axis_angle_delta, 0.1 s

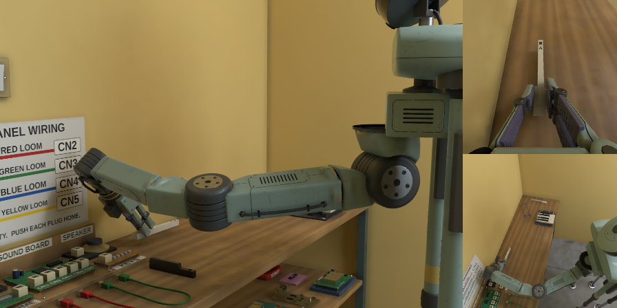R 841 -162 50, -22 -63 -74, -95 32 0, 21. Base. Camera 242 1168 440, 25 -96 -14, -97 -26 0

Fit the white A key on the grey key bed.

position: -0.7 -0.4 3.7; rotation: 0.00 0.00 1.00 2.0; gripper: 0.0
